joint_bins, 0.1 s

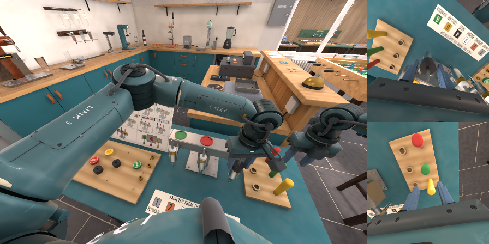R joints 111 63 -123 104 -84 74 -138, 441 -340 186, 0 0 -100, -10 -100 0, 46. L joints 99 -7 -101 85 -79 79 102, 370 -124 209, -1 0 -100, -21 98 0, 47. Torso joints 452. Base. Head 11 40. Camera 113 16 590, 75 15 -64, 19 -98 0

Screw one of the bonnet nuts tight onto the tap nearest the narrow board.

128 128 128 128 128 128 128 106 128 128 128 128 128 128 127 16 128 128 128 128 128 128
